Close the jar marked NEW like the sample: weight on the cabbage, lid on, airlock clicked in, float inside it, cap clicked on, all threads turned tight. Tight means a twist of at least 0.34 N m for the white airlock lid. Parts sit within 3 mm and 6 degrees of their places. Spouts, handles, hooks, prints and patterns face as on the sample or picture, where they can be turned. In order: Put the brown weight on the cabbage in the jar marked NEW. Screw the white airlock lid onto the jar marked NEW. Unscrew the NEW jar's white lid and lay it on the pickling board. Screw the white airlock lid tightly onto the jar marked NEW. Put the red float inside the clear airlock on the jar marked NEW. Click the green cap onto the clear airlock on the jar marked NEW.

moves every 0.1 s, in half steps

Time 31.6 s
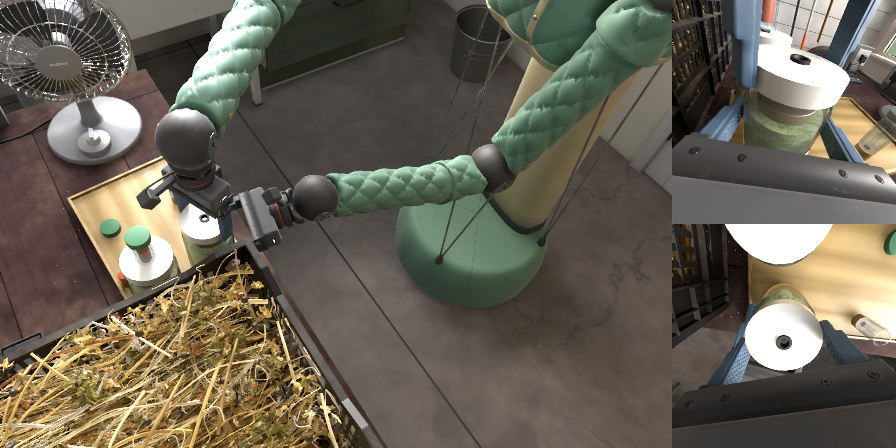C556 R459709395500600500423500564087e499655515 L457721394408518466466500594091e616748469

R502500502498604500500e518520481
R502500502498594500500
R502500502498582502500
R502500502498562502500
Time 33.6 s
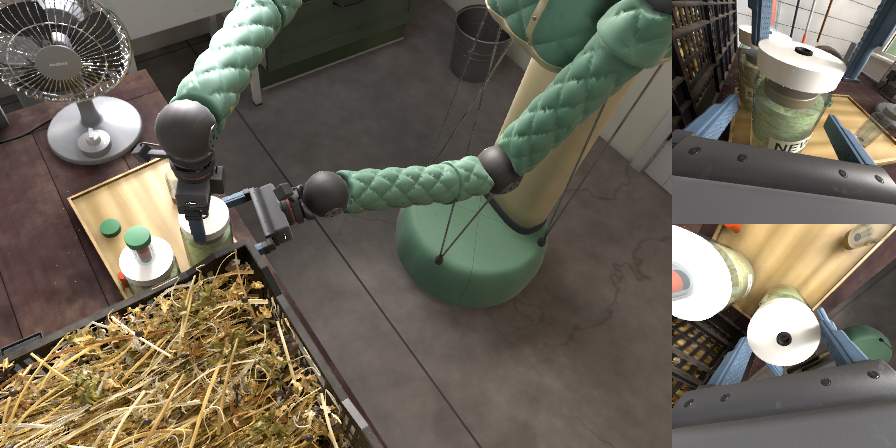C556 R458703396496600500499500600087e498656518 L464720397408518466466500594110e622750470

R468432568498488532490 L585468537494504501500e554516530
R466450577498488536490 L587456539492504501500e555514522
R466478581496488534500 L577440525490504500500e539510511
R466506579496488536500 L570428508490504500500e522506502
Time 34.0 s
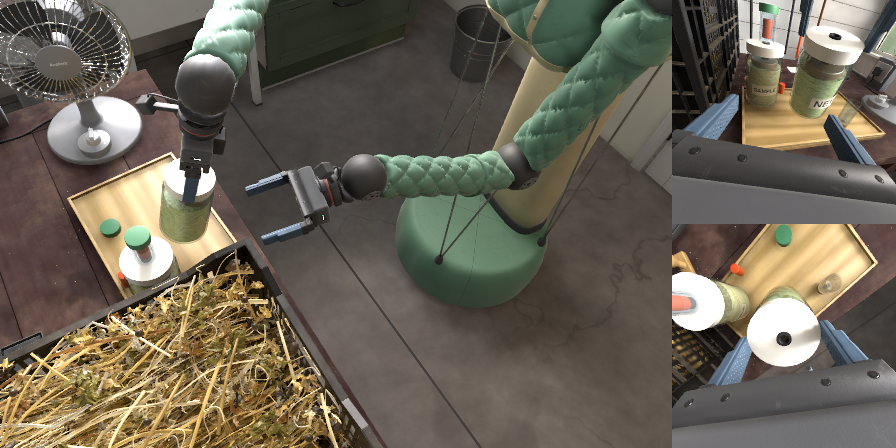C556 R451695411472596497490500599087e489654537 L482711403407516467468505595110e635753476

R469526574496488536500 L564422491490504500500e505502497
R476538567496488536500 L567422477490504500500e499500494
R481548562494488535500 L570426470492504501500e492498501
R484552558494490535500 L575432466492504501500e500500486
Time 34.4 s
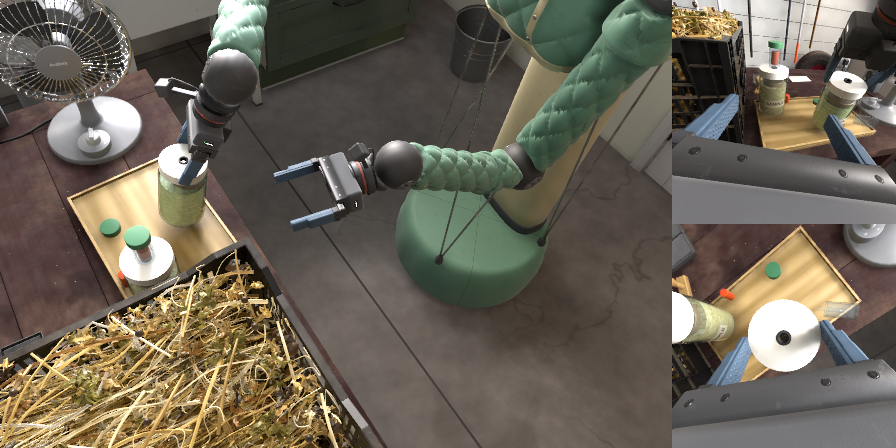C556 R446701424450586489481501598087e485658556 L495696399406514469471512595110e637754477

R482576556494490534500 L575446464e514504466
R482594546493490527500 L566462461
R477604539499494516500 L545480463e503504482
R477598526501498506500 L523492474e483500513
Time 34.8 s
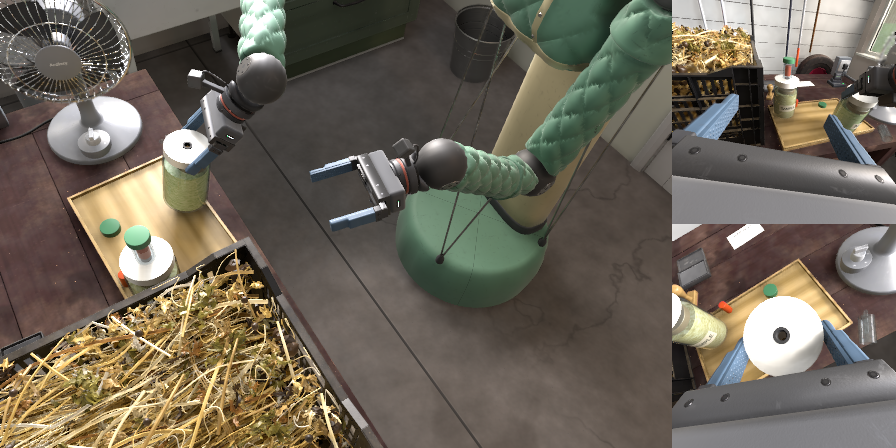C556 R446705432432571481474501597087e484661568 L510687392406513470472514595110e640754471

R494500497498500500500 L483506507e498498498
L479506517e508500487
R498500502
hold
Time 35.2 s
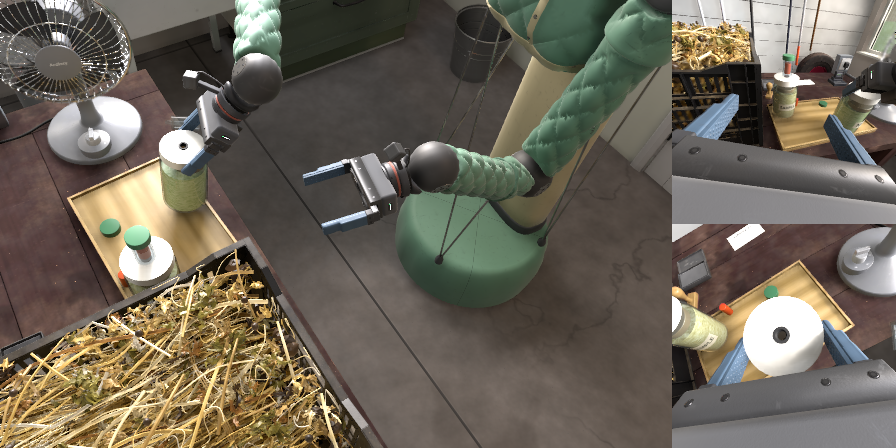C556 R444705432433572481474501597087e484661568 L507689393406514470472514595110e640755471

R506500503500500500500
hold
hold
hold
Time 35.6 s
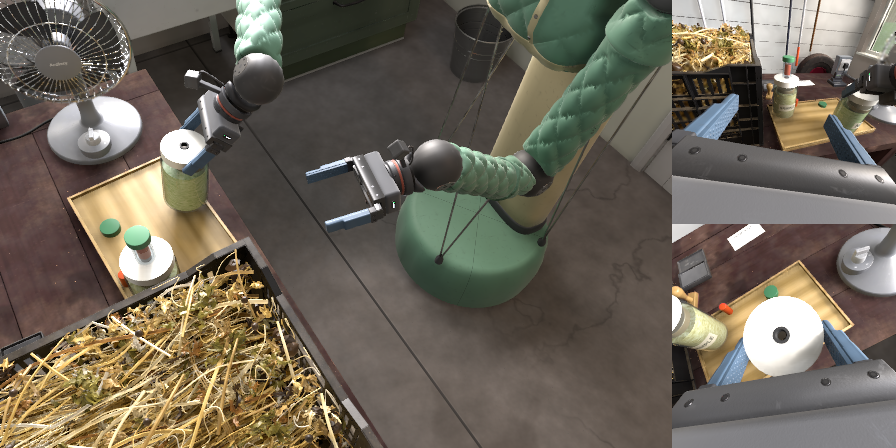C556 R444705432432571481474501596087e484661569 L508688393406513470472514595110e641754472

R502500500
hold
hold
hold
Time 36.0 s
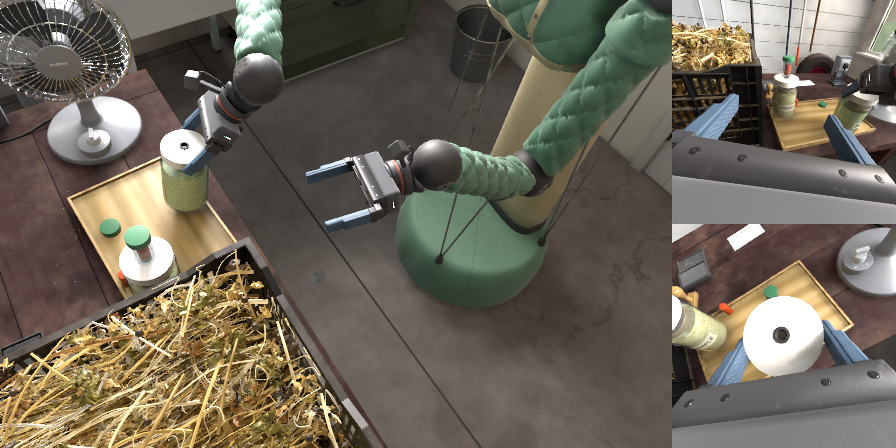C556 R444705432432571481474501596087e484661569 L508688393406513470472514595110e641754471

hold
hold
hold
hold
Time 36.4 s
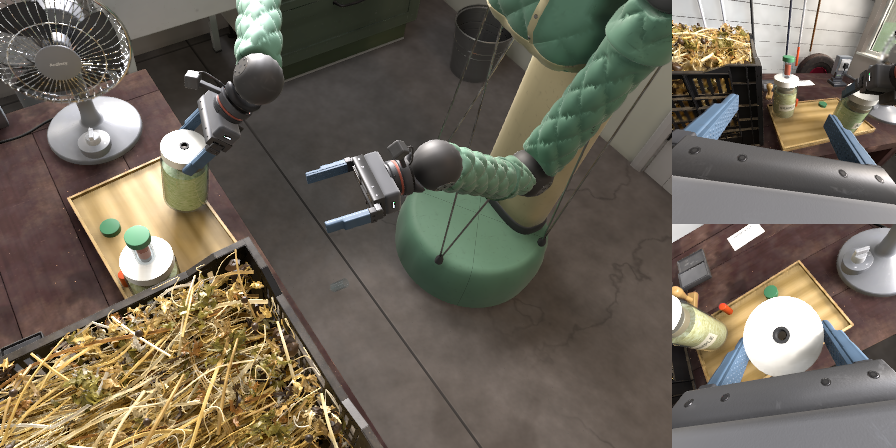C556 R444705432432571481474501596087e484661569 L508688393406513470472514595110e641754472

hold
hold
hold
hold
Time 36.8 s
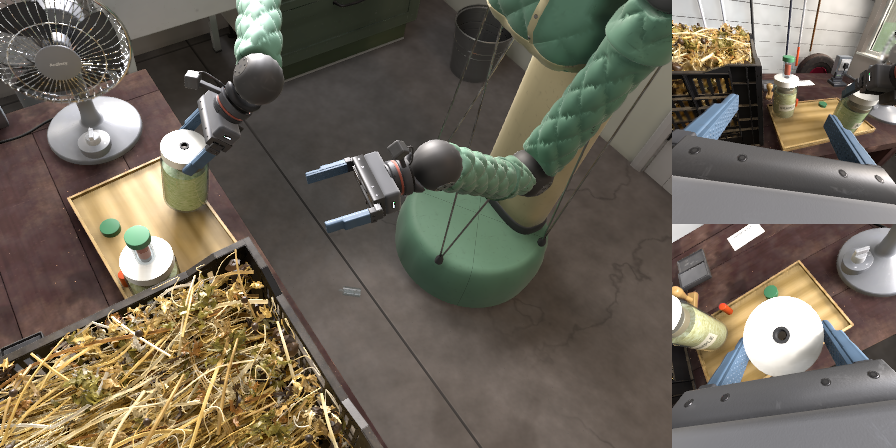C556 R444705432432571481474501596087e484661569 L508688393406513470472514595110e641754472

hold
hold
hold
hold
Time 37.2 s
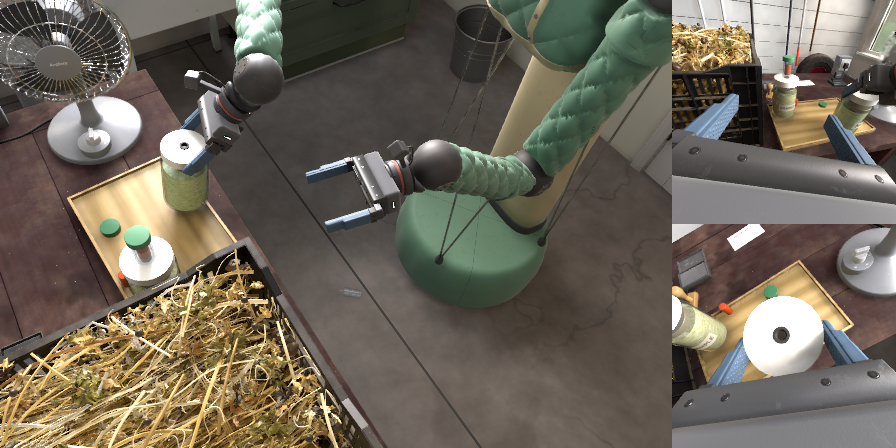C556 R444705432432571481474501596087e484661569 L508688393406513470472514595110e641754471

hold
R494492499501500492500
R487482496502500486500
R484472487503502482500
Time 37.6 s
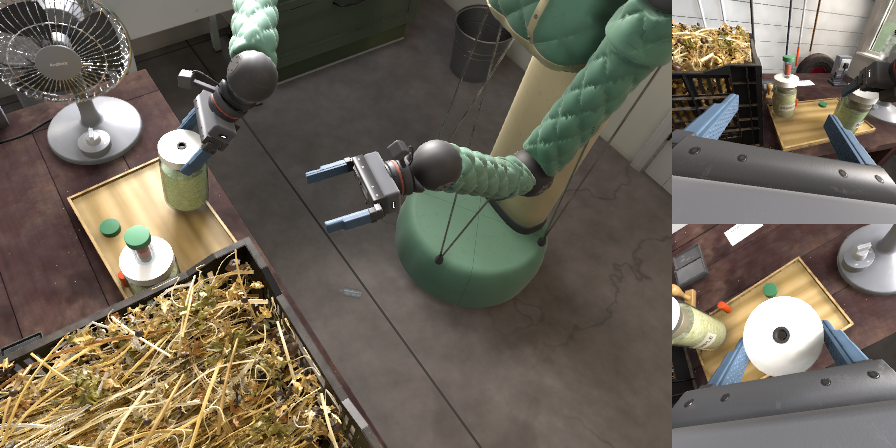C556 R443705432437575482474501596087e484660568 L508688393406513470472514595110e641754471

R492464476502502486500
R509470457501504492500
R526482442500506498500
R537490429500508500500
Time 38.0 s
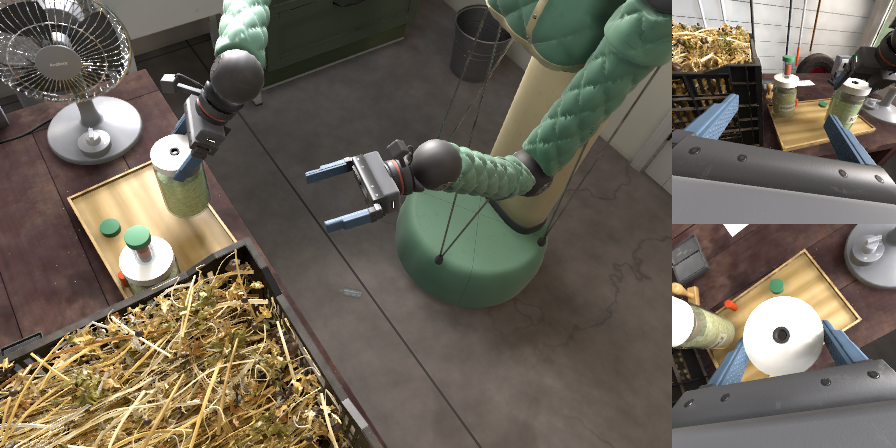C556 R443702424443580485477501597087e484658558 L508688393406513470472514595110e641754472

R534492431498508502500
R534492431498508502500
R534494435500508502500
R534492433500508502500
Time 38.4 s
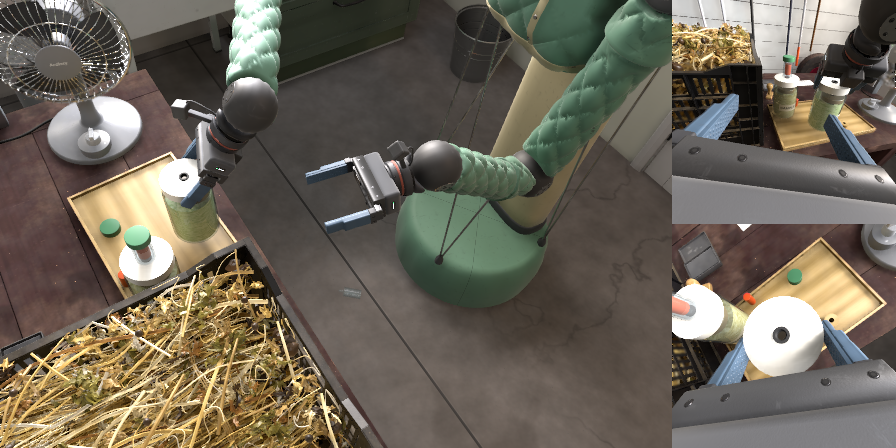C556 R449702409442580488483502598087e489658542 L508688393406513470472514595110e641754472

R534496435500508502500
R527506450
R523518463500504500500
R511524484
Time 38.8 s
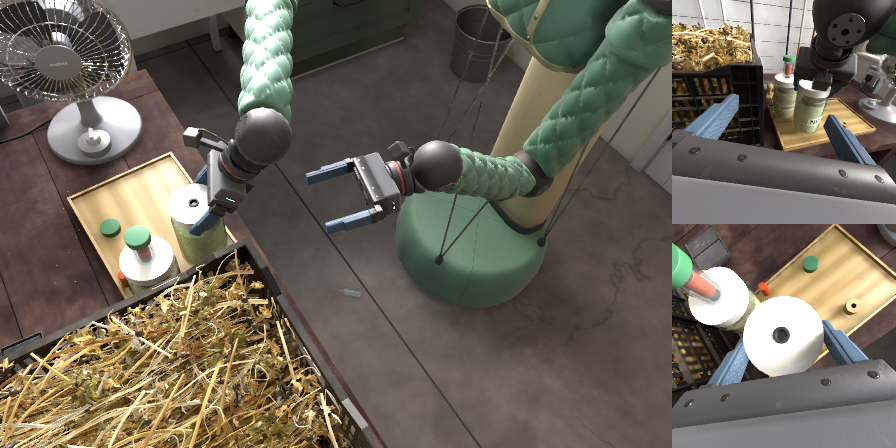C556 R454705398441580491487502599087e494659530 L508688393406513470472514595110e641754472

R507522495
R504510503
hold
hold
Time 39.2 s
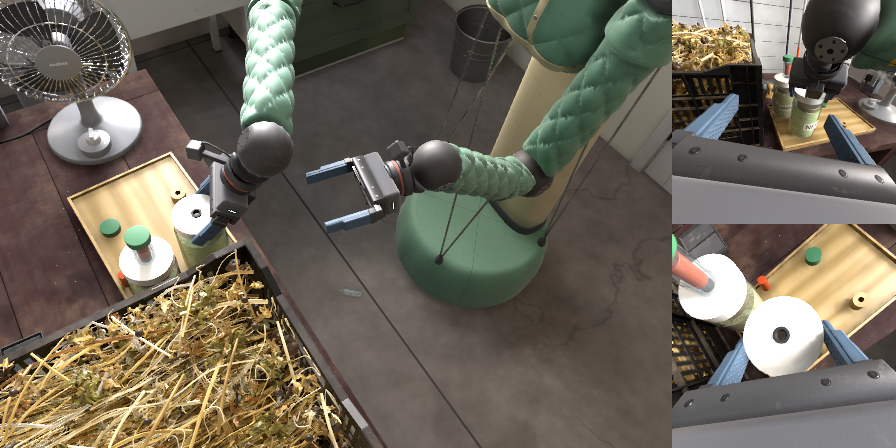C556 R455710396441580491487502599087e495661528 L508688393406513470472514595110e641754472

hold
hold
hold
hold
R503492505500512502500
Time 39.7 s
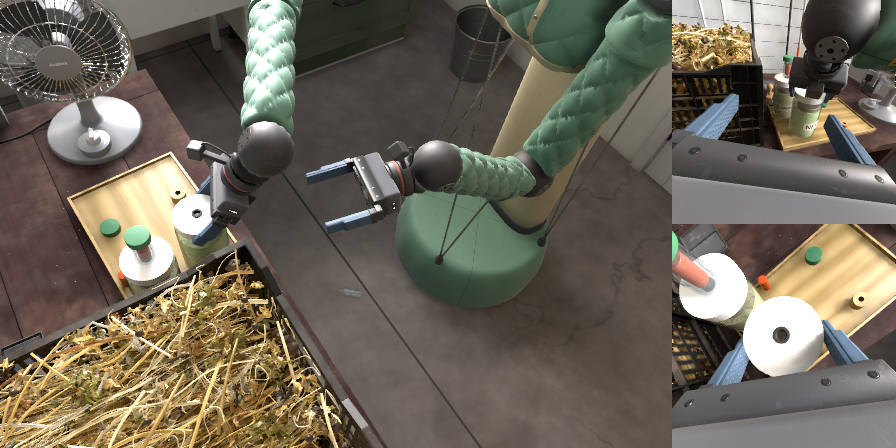C556 R455709396441581491487502599087e495661528 L508688393406513470472514595110e641754472

R503494505499522504500
R506494503499526504500e515486460
R505496505498526502500e509472461
R504492503498518502500
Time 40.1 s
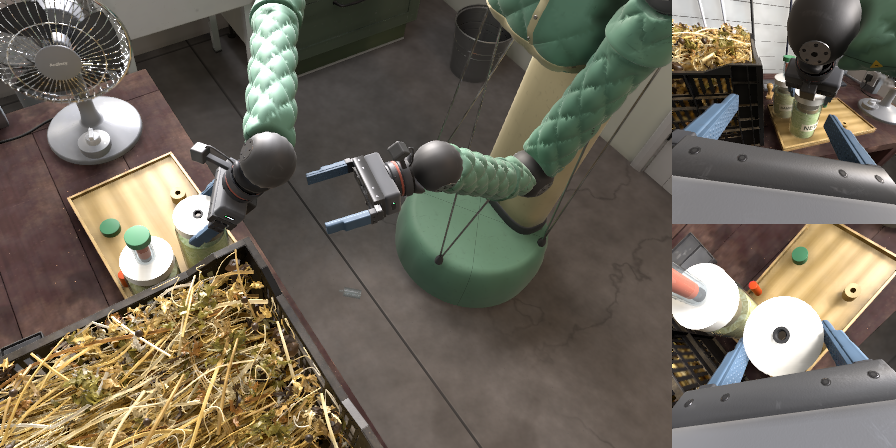C556 R456710397440580501504502600087e497658523 L508688393406513470472514595110e641754472

R503496505500510502500
R501498504
R501500504
hold
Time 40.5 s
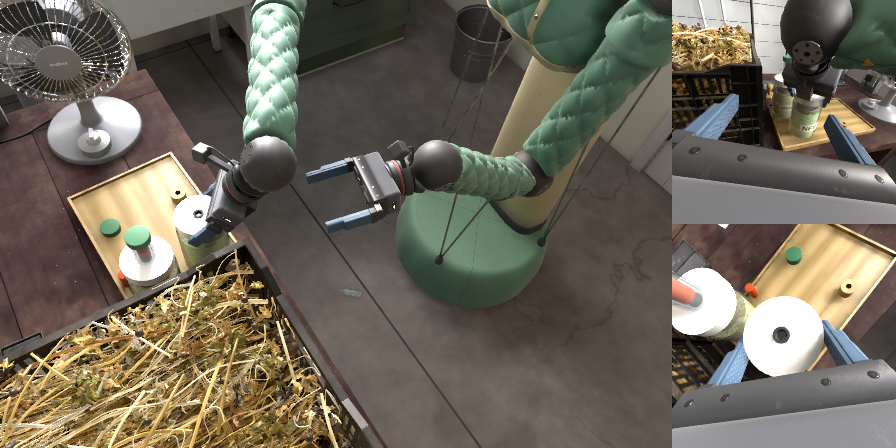C556 R456710397440580504509502600087e497658521 L508688393406513470472514595110e641754472

R502506502500500500513
hold
hold
hold
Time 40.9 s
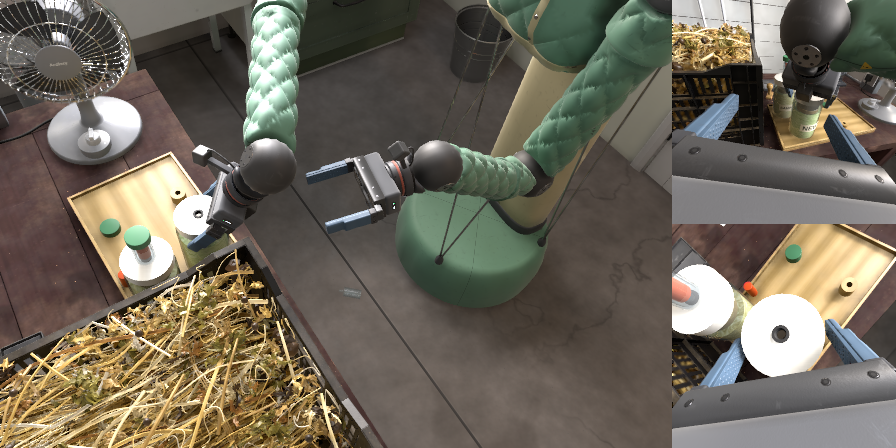C556 R456712397440580504509502600100e498658521 L508688393406513470472514595110e641754472

hold
hold
hold
R499496504499500494500 L488512510502500500500
R499494504498500486500 L473530518504498501500
